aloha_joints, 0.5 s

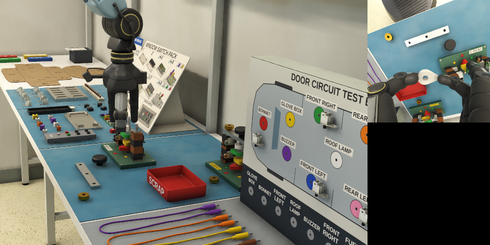R joints 21 16 19 124 -7 41 -58, 569 -36 143, 1 0 -100, 48 88 0, 41, tips 0 -35 158, 30 98 175, 0 30 161, -30 99 175. Torso joints 449. Base. Camera -37 -1268 564, 52 80 -28, 84 -54 4
[0.359, 0.278, 0.326, 2.156, -0.131, 0.720, -1.014, 0.27, 0.000, -0.035, 0.158, 0.030, 0.098, 0.175, 0.000, 0.030, 0.161, -0.030, 0.099, 0.175, 0.449, 0.000, 0.000, 0.000]

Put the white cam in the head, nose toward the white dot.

[0.100, 0.351, 0.202, 2.008, -0.103, 0.791, -0.199, 0.17, 0.000, -0.021, 0.153, 0.030, 0.097, 0.176, 0.000, 0.006, 0.149, -0.030, 0.099, 0.175, 0.449, 0.000, 0.000, 0.000]
